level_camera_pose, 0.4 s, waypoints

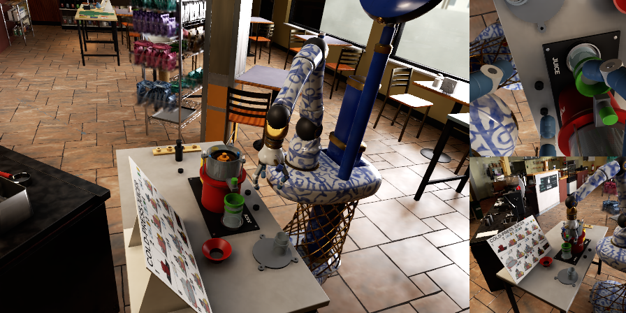R 171 632 942, -1 100 0, -94 -1 35, 75, tips 0 -46 146, 39 23 146, -39 23 146. Base. Camera 878, 4 50 87, 100 -9 0
R543658486499600500406499535075t500500500i500500500m500500500 B500500500

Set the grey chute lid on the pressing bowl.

R559688466500600500406500535076m499501500
